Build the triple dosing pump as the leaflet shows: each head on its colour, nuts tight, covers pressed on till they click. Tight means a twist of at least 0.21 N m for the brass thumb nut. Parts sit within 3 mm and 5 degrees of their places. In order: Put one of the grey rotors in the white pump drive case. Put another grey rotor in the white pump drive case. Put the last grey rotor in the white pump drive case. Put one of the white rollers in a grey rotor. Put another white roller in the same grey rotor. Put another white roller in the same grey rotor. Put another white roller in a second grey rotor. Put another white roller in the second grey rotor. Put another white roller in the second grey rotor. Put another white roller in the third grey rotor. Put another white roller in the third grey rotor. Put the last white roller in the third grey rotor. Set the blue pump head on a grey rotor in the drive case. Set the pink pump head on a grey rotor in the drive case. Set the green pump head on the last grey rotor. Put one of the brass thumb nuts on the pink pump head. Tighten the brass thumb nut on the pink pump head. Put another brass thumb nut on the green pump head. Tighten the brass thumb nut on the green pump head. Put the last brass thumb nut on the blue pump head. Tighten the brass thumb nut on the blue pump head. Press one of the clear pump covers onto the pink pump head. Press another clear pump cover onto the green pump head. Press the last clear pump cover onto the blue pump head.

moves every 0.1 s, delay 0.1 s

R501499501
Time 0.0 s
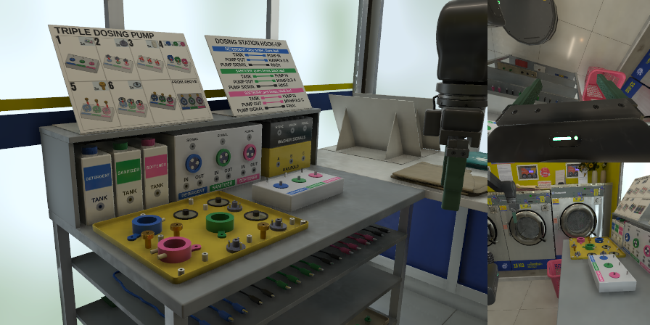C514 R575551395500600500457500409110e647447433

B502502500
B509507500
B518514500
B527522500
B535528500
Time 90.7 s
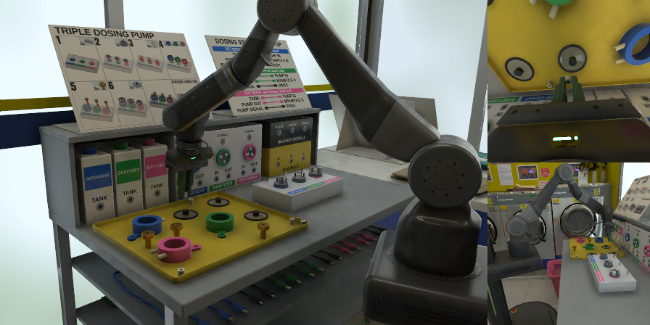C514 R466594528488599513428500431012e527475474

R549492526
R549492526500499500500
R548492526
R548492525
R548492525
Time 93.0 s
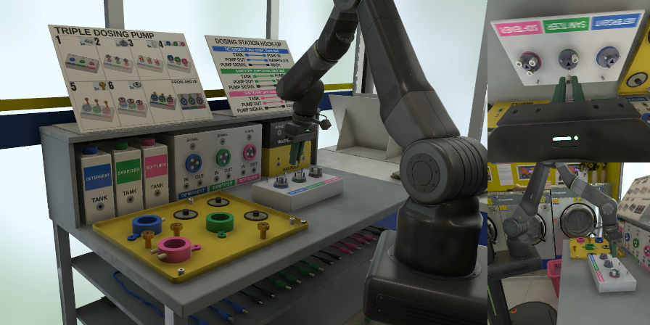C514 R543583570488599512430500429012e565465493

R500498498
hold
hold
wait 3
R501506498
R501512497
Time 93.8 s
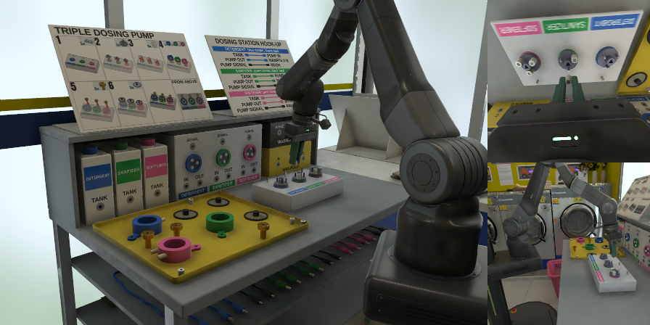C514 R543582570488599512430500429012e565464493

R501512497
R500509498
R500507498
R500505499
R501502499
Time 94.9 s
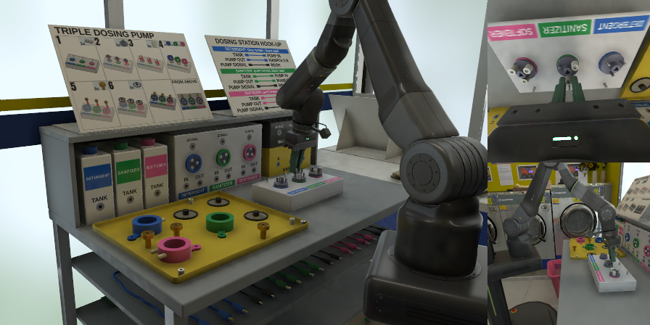C514 R543589569488599512430500429012e564467496

R501503499500499500514
R500500499500500500509
R500500499
hold
hold
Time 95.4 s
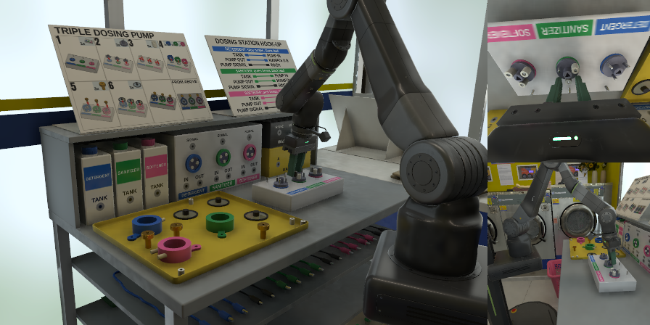C514 R543592569488599512430500429026e563468497

hold
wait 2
R500490499
R499482499
R493481496
R483487492
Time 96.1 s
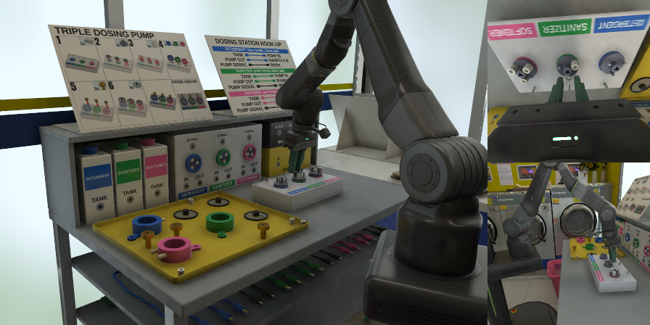C514 R543588569488599512430500429021e564466496

R469495487
R458502483
R452506481500501501500
R450506480
R450505480
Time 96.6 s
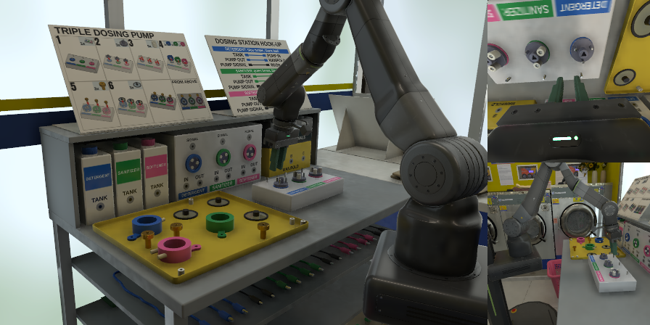C514 R525586563488599512430500429021e556466491

R450505480500500500500
R450505480500501500500
R450505480
R450505481
R449506481
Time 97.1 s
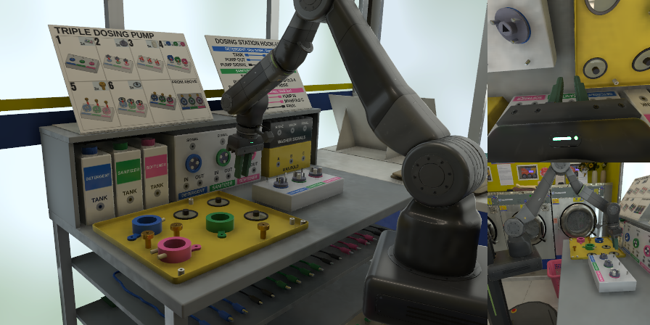C514 R495590552488599512429500430021e539472485

R450507480500501501500
R452509481
R458512483
R465515486500501500500
R476513490
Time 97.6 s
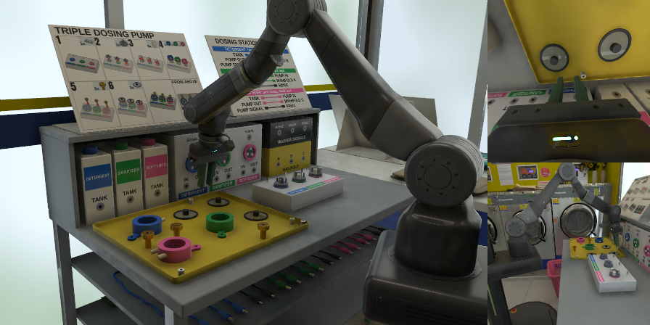C514 R470595543488599512428500431021e525481481

R486510494
R495505498
hold
hold
hold
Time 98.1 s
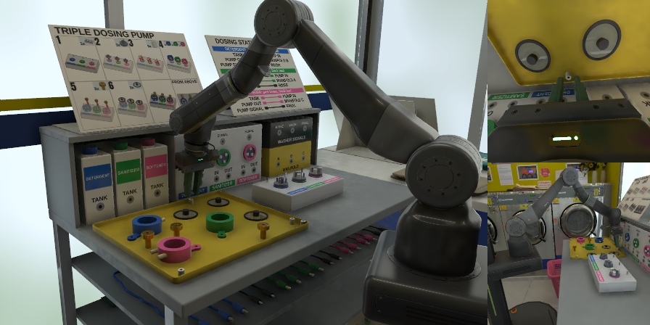C514 R465599541488599513427500431021e522484481

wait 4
R501507499
R501514499
R501516499
R501511499
R501506499
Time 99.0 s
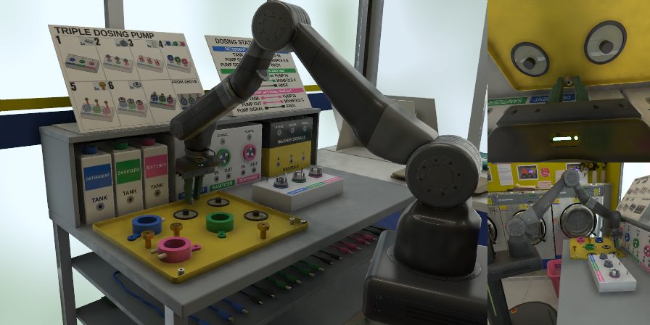C514 R465605541488599512427500431021e520487482

R501502499
hold
R501499499500501500479
hold
hold
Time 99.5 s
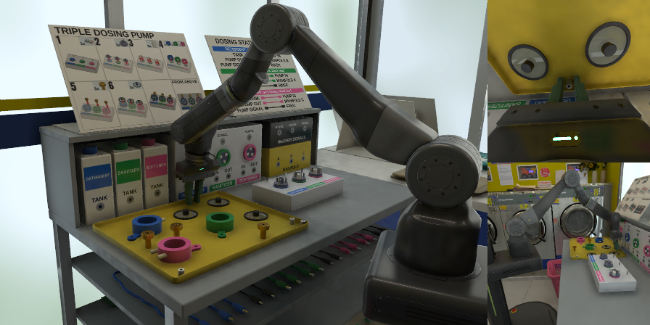C514 R465606541488599512427500432021e520487483

hold
hold
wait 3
R500491500
R502483500500499500500
R510478502500495500500
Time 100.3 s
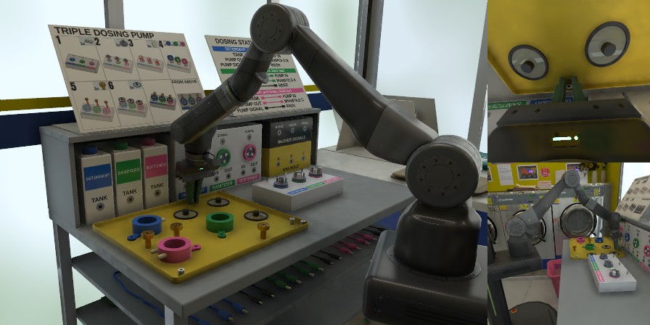C514 R465605541488599512427500432012e521487482

R519479505500491501500
R532483509500488500500
R542487512500486500500
R547488514500485500500
R549488514500486500500
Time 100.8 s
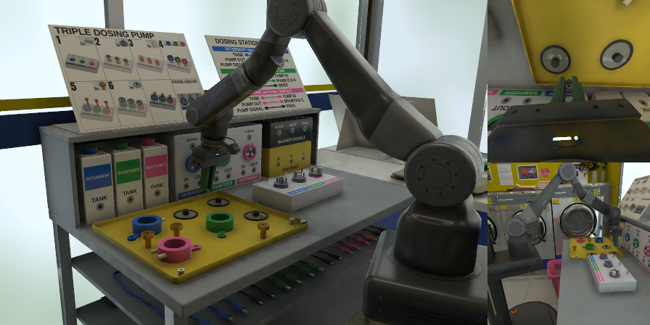C514 R480595545485598510442500419012e534476484

R549489514500486499500
R549489514500485499500
R549488514500485500500
R549488514500485500500
R549488514500485499500
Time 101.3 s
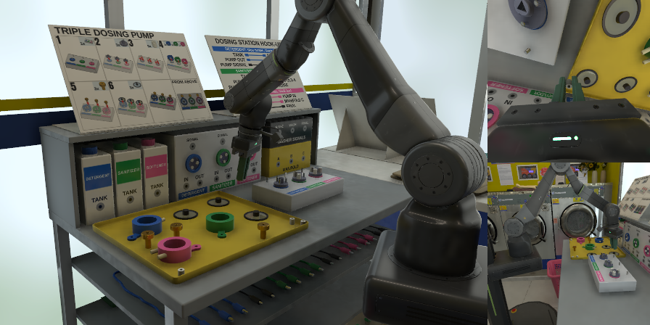C514 R506589553483598506466499406012e549468489

R549488514500485499500
R549488514501485500500
R549489513500485500500
R548488514500485499500
R547489514500485499500
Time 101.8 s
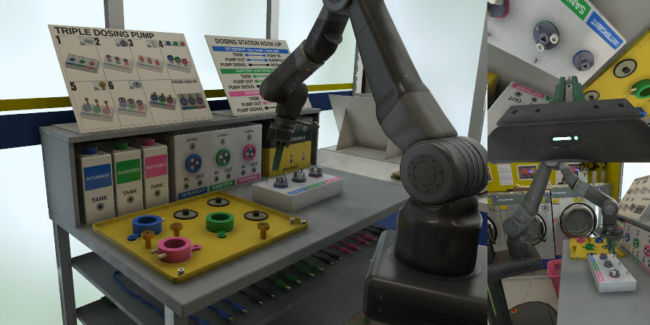C514 R529584560482598501491500400012e561465492

R543492511500485500500
R536496509500485500500
R525501506501485500500
R515505503501486500500
R507504501500492499500
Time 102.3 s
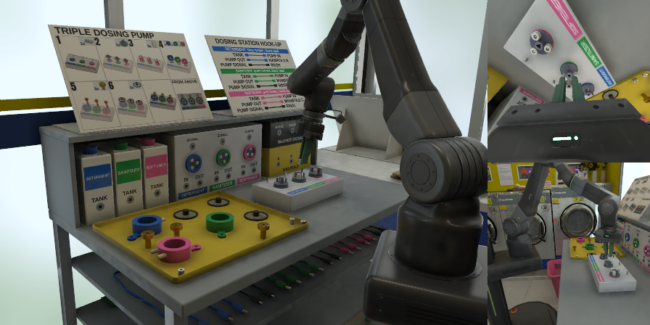C514 R550581566482598496521500402012e571465497

hold
hold
hold
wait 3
R501505499501499501500
R502511499
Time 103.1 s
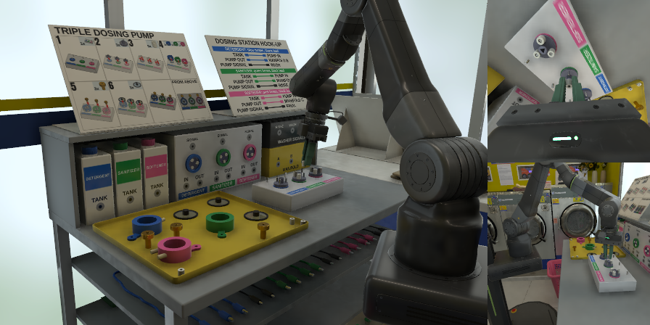C514 R552582567484599495526499403012e570466498

R502512499
R500509499
R500507498
R500506498
hold
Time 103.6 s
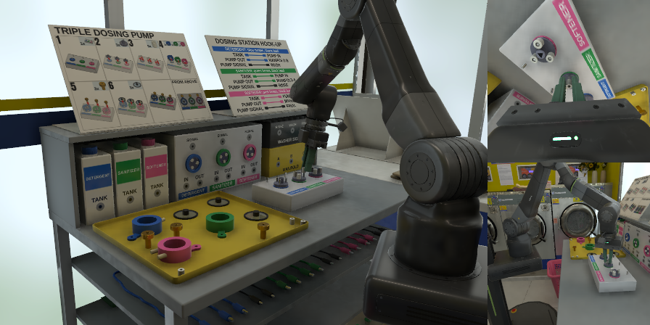C514 R552588567483598496527500404012e570468500

hold
hold
R501503499
R501507499
R500507498
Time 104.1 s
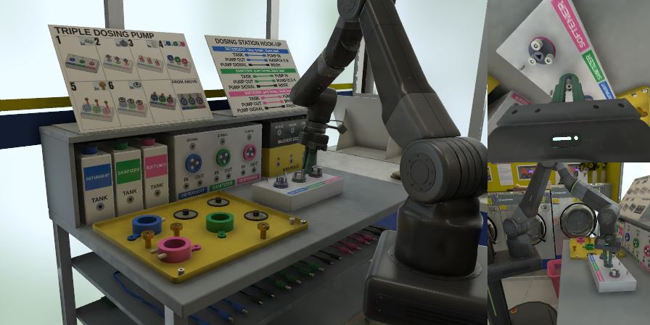C514 R552590567483598496527500404012e570469501

R500503498500500500515
R500501498500500500509
hold
hold
hold
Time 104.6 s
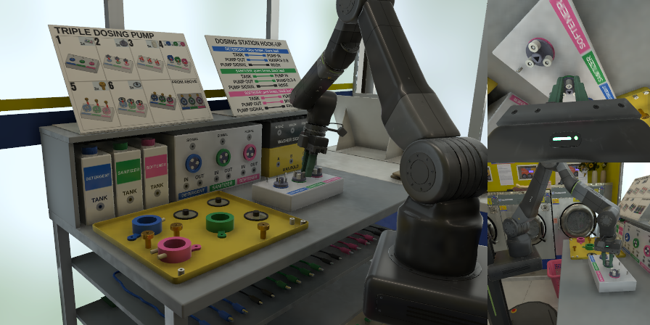C514 R552591567483598495526500404021e569469502

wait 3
R500491499
R500483498
R499481492500500499500
R496485483501500498500
R492492470501499498500
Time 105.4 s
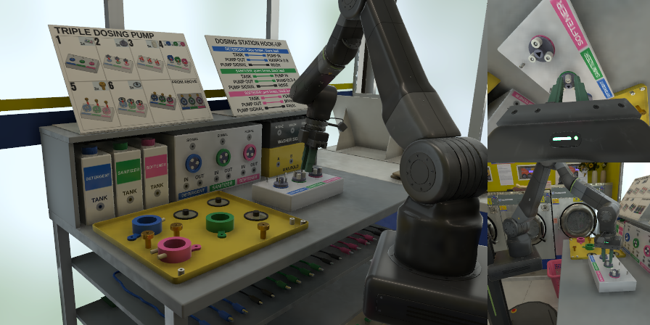C514 R552586566483599495526500404021e570467499

R488499460501499497500
R486503453501499497500
R485503450501499497500
R486503450500499497500
R486504450500499497500
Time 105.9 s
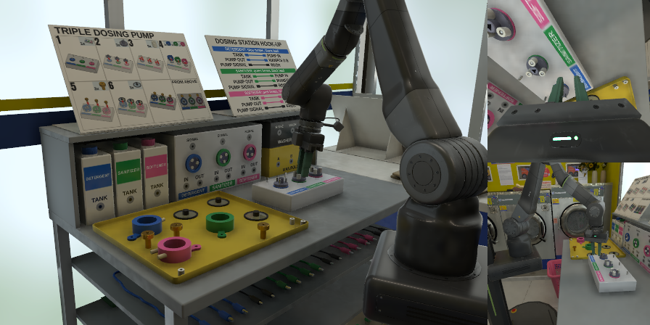C514 R545586545489599497528501404021e567459485

R486507450501499497500
R486509450501499498500
R486512451500499498500
R486516454500499497500
R488519461501499497500
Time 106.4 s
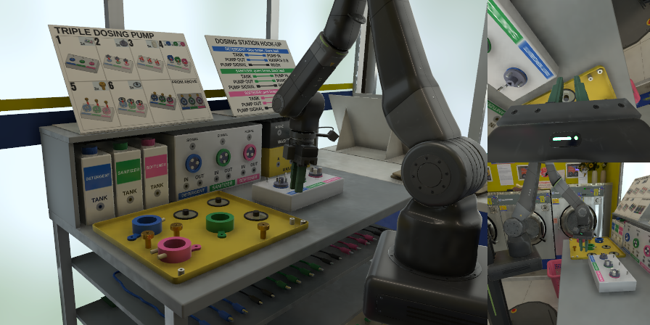C514 R537591516494600498530500405021e559455470

R491519469501499497500
R495515478501499498500
R498511487500499498500
R500506494
hold
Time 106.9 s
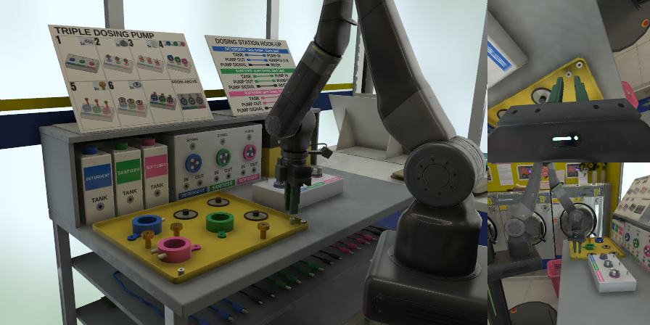C514 R533599504500600500531500405021e551457469

R501500499500500500500
R500499500
hold
hold
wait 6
R501507500
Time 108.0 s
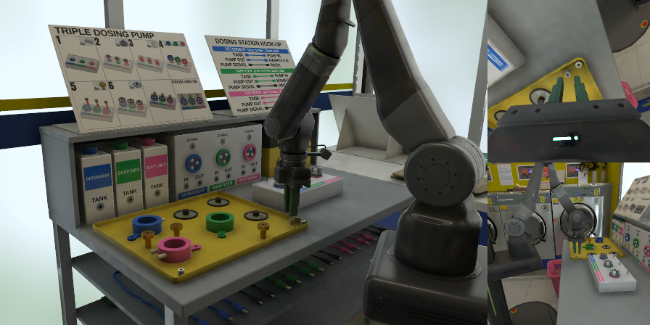C514 R533599504500600500531500405021e551457469

R501515500
R501517500
R501513500501500500500
R501507500
hold
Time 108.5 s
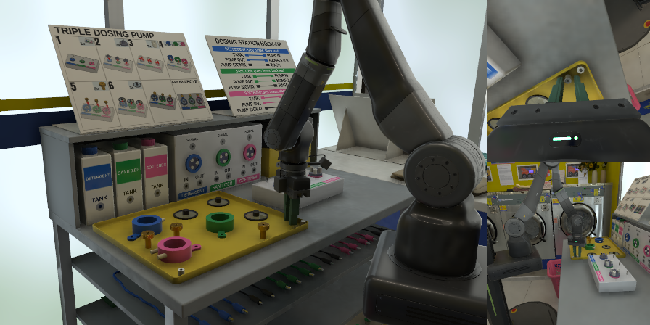C514 R533606504500600500531500405021e546461473

hold
R500499499500500500479
hold
hold
hold
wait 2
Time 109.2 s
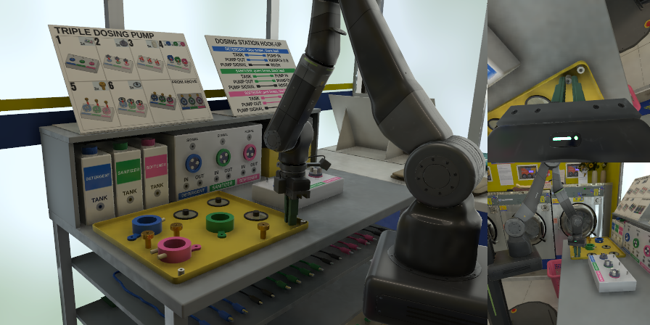C514 R533606504500600500531500405012e546462473

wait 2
R501490500
R500481502500501500500
R499476510500507500500
R498478519500513500500
R497481527500517500500
R497485531500518500500
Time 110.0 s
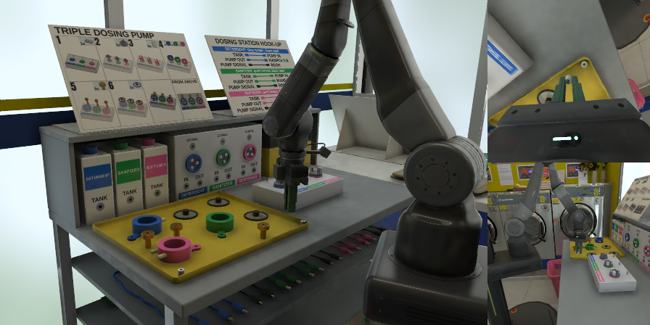C514 R532598509500600500522500402012e553457470

R497487532500519500500
R496487531500519500500
R496487531500519500500
R496487531500519500500
R497487532501519500500
